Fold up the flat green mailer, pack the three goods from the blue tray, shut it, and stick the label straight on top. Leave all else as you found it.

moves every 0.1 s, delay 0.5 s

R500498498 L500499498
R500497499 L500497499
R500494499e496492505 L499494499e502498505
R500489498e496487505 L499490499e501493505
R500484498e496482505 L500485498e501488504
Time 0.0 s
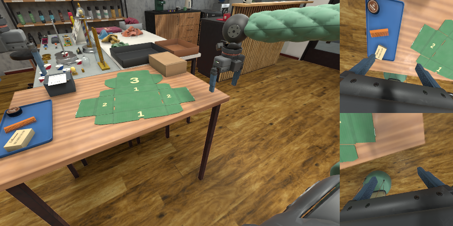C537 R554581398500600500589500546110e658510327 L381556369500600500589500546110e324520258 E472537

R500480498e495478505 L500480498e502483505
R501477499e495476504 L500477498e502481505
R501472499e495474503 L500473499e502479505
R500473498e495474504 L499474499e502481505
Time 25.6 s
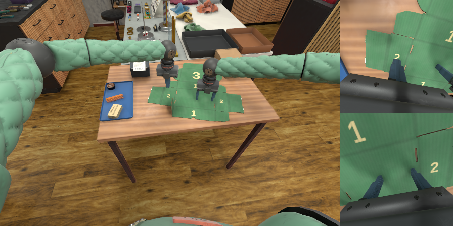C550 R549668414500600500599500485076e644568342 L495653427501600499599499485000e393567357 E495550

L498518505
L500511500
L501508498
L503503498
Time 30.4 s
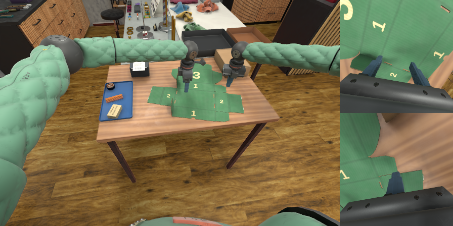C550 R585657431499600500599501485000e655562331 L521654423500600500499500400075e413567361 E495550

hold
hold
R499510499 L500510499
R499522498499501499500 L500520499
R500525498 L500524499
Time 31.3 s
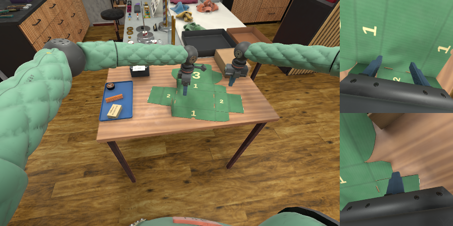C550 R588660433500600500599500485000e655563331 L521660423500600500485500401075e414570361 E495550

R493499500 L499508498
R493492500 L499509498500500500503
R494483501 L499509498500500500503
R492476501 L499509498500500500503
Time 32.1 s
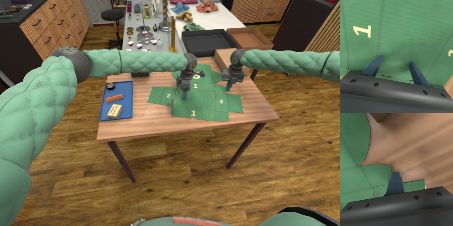C550 R587667433501600500599499485000e652567334 L521668424500600500485500401074e416576361 E495550

R471487504e483499516 Le509506500
R469492504e480504518
R471495504e481504516
R470500503e480506516
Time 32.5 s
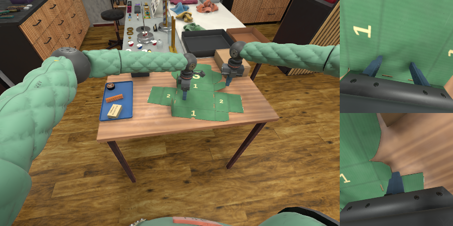C550 R583657434501600500599499484000e652564335 L521668424500600500485500401074e416576361 E495550

R471503504e478508517
R473509503e477511517
R476514503e478512516
R482519502e481515512
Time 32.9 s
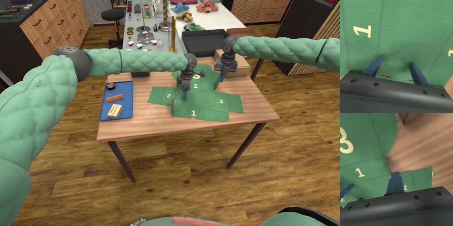C550 R572652436500600500599500485000e648561339 L522668424500600500485500401074e417575361 E495550

R489522500e484515510
R498521499
R504518498
R505499499
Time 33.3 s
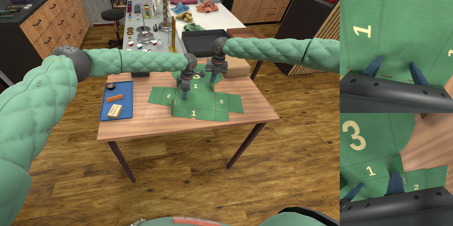C550 R560656438500600500599500485000e639563346 L522668424500600500485500401074e417575361 E495550

R505481498
R510463497
R517456494e513483492
R521464483e520484485
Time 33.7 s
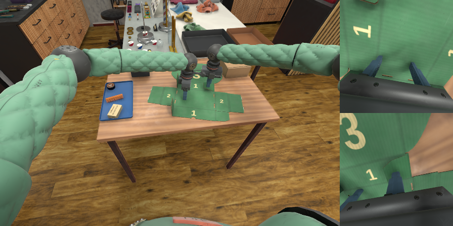C550 R558665438500600500599500485000e636567348 L522667424500600500485500401074e417575361 E495550

R521478470e524490481
R518494458
R514504453
R513507450
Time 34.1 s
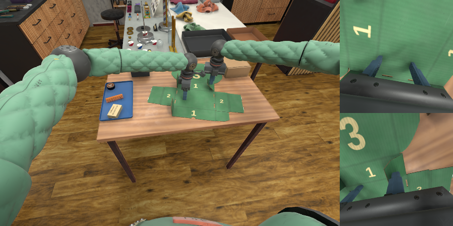C550 R562656437500600500599500485000e640564345 L522668424500600500485500401074e417575361 E495550

R513509447e524504473
R512508449e522501474
R512509450e521501474
R512511448e521505472
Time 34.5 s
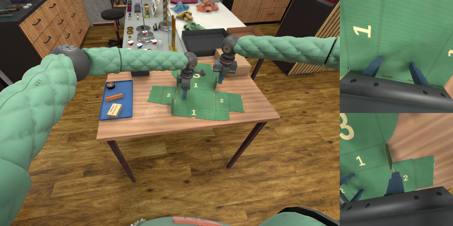C550 R570648424500600500599500485000e651558336 L522666424500600500485500401074e417574361 E495550

R511510452e519504473
R509520459
R506530470
R503526484
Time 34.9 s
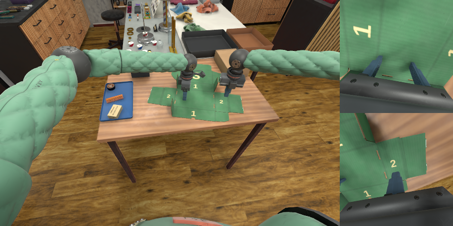C550 R575653403500600500599500485000e663559323 L521668424500600500485500401074e417575361 E495550

R500517495
R499510499
R499507499
R496503500
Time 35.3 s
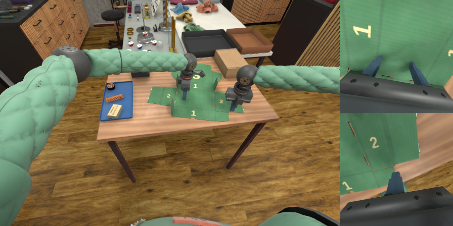C550 R580661384500600500599500485000e672561311 L521668424500600500485500401074e417575362 E495550

R493499500
R493492500
R494483500
R491476501
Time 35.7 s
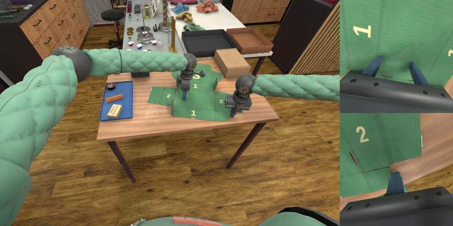C550 R580668382500600500599500485000e672564310 L521668424500600500485500401074e417575361 E495550

R488474502e496493507
R484475503e494493510
R480478503e492494513
R475482504
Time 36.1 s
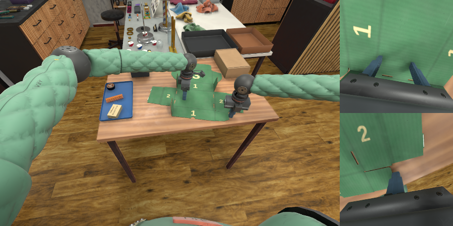C550 R579667382501600500599499484000e671565311 L521668424500600500485500401074e417575362 E495550

R472487505
R470493505
R470495504 L499509498
R470499503
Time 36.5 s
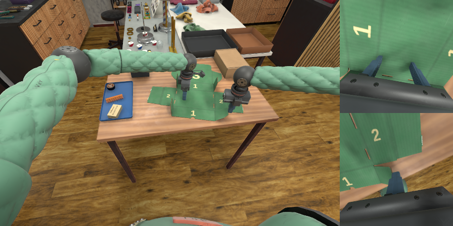C550 R575657383501600499599499485000e671562312 L521668425500600500484500401075e417576362 E495550

R471504503e480505524
R474510503e480505523
R477515503
R483519502
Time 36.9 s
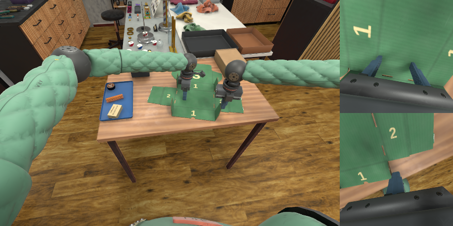C550 R562652385500600500599500484000e665561321 L521668424500600500484500401076e417575362 E495550

R489522500
R498522499
R503516499
R507489498501500500500
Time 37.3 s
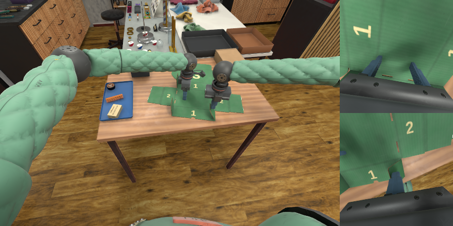C550 R553655386500600500599500485000e659562328 L522668424500600500484500401076e417575361 E495550

R507460497503500500500e509484492
R498449494508500499500e508477494
R486454492513500498500
R468472492515500497500
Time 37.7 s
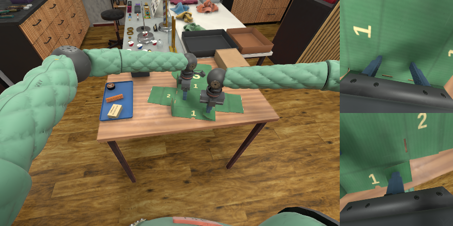C550 R550665387500600500599500485000e655567332 L522668424500600500484500401076e417575361 E495550

R453490493515500497500
R444499493514500497500e460510538
R443500493514500498500e457510538
R443500492514500498500e453511538
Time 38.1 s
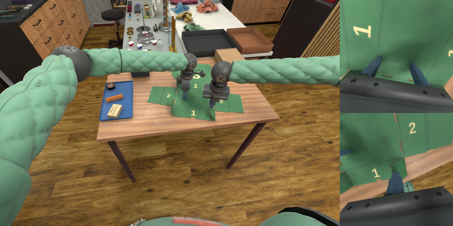C550 R550650385501600508599500485000e658561329 L521668424500600500484500401076e417575362 E495550

R444501491514500498500e448514537
R448507493512500498500e447514534
R451515495510500499500e447520529
R464522498506500499500e460523519
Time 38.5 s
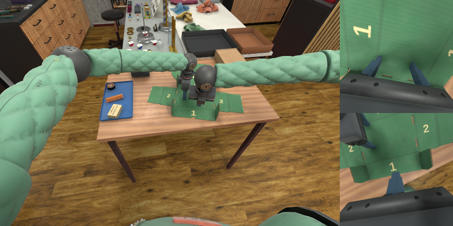C550 R531646383505596529599499484000e649561338 L522668424500600500484500401076e417575361 E495550

R478524500e475520510
R491516500e489511504
hold
hold
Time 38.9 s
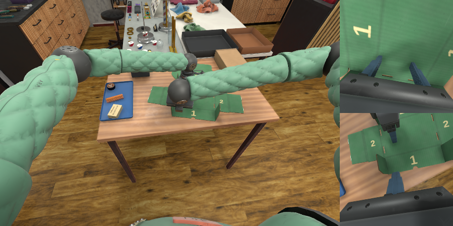C550 R507649380508588547599500484000e623568357 L522668424500600500484500401076e418575361 E495550

hold
R500516500
R500530500501500500500
R501522504e498512499
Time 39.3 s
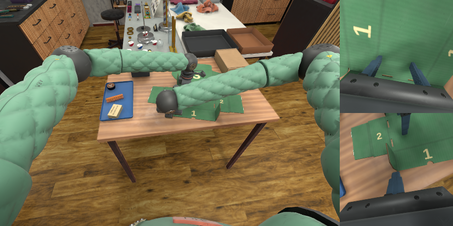C550 R501656379508587549599500484000e616573359 L522668424500600500484500401076e418575361 E495550

R500498510
R501481514
R502474517
R503473525e507483500
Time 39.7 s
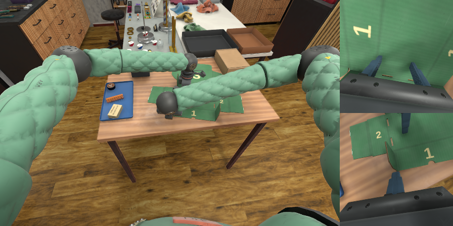C550 R501663380508587549599500484000e616577359 L522668424500600500484500401076e418575361 E495550

R504477531500500500500e505484500
R505484537e505486500
R506490538e502492500
R506497536e501497500
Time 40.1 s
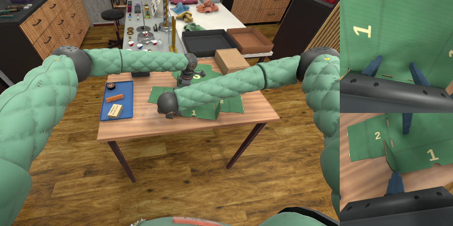C550 R502658385508587549599500485000e617573359 L522668424500600500484500401076e418575362 E495550

R506502532e498499501
R504509522
R502513509 L499507498
R501512501 L499498499
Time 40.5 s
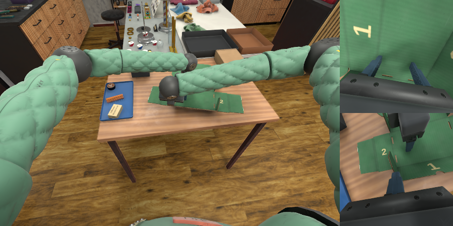C550 R503651396507587549599500485000e619568359 L522668425500600500484500401076e418575362 E495550

L500485501
L500465505
L499450508e502477504
L493452517
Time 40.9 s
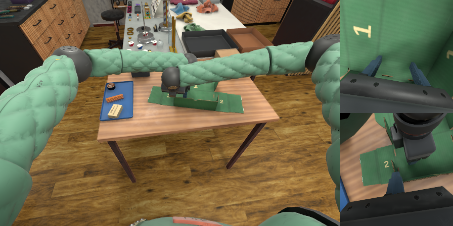C550 R505650408507586550599501485000e619565359 L522668425500600500484500401076e418575362 E495550

L487463527500500500504
L479480537
L476495541e514504502
L479514535
